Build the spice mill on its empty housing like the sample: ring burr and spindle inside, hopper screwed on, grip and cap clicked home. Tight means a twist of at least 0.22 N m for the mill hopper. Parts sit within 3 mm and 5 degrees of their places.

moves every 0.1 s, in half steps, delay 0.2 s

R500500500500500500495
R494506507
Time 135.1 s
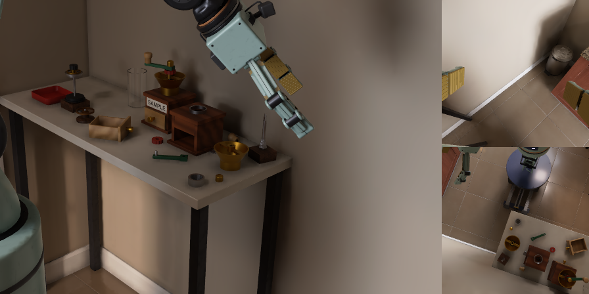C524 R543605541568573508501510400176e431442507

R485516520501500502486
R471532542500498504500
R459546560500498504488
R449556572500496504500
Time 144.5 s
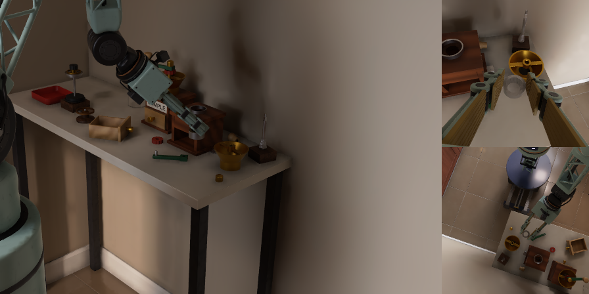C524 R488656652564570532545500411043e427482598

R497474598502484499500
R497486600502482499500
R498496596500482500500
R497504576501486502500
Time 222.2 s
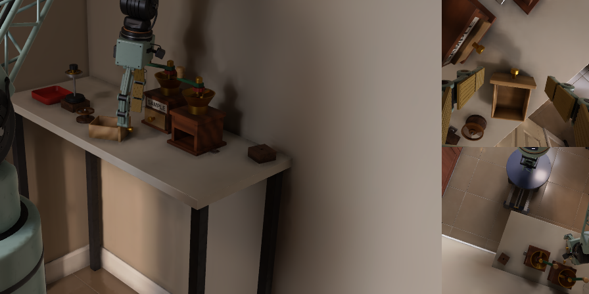C524 R437672698491600502482500402118e426502617

R498514501
R498530501
R499542503
R499540503
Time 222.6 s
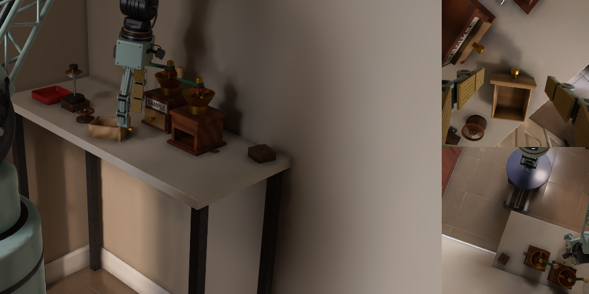C524 R437673698491600502482500402118e426503617

R496536502
R496530500
R498516501
hold
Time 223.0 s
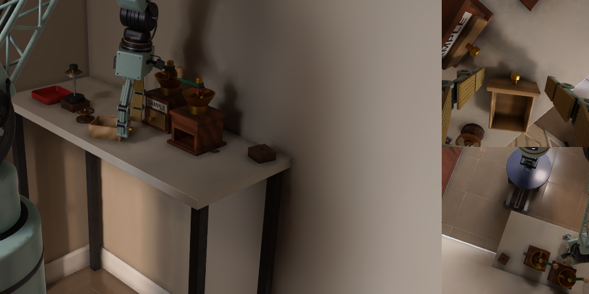C524 R436682698491600501482500402118e426509622

hold
R500500500500500500467
hold
hold
hold
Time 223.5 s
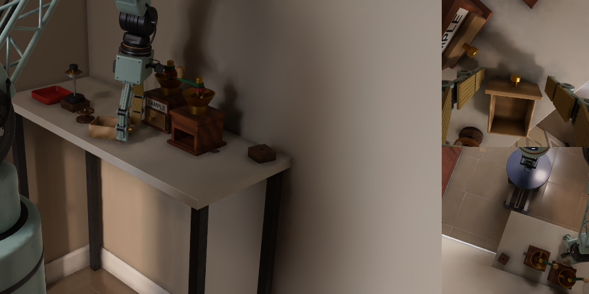C524 R436684698491600502482500402118e426509622

hold
hold
hold
hold
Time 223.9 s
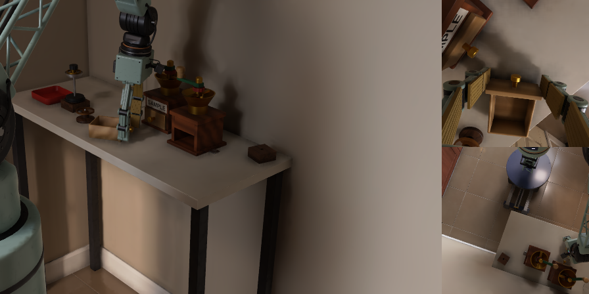C524 R436684698491600502482500402097e426510622

R501484497500502500500
R503470492499508498500
R510470478498528496500
R516486467497546497500
R521496455496558495500
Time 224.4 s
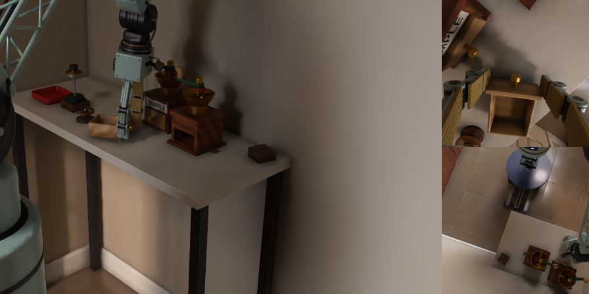C524 R436681697492600502479500402096e426507620

R523494450496566495500
R524496447496568495500
R524498447497568497500
R524496447497568497500
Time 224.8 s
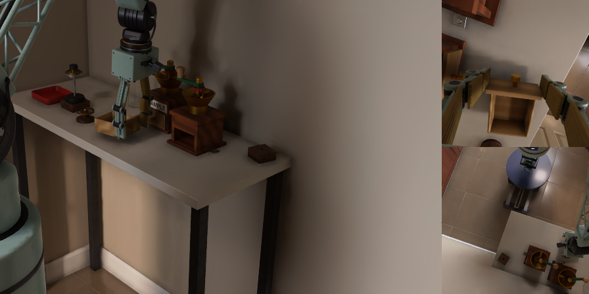C524 R440678689496600503442500419096e427501616

R522496448498568496500
R522496448498568496500
R522496448499568498500
R524498447499568498500
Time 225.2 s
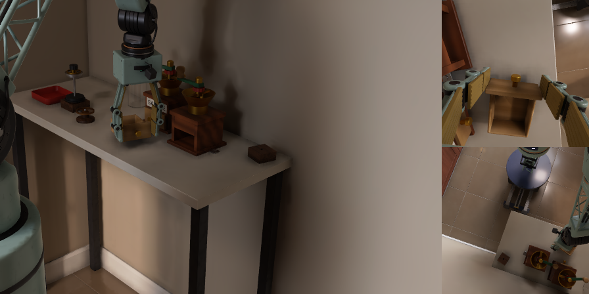C524 R445678678499600504410501457096e429495611

R524498447502568499500
R522498448502568499500
R521498449502568499500
R522500452503564501500
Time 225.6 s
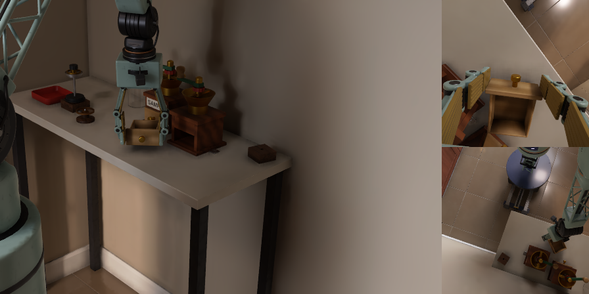C524 R451677665503600506401502513096e432489604

R522500457503558501500
R520504471503544501500
R519510489500530500500
R516514501499516498500
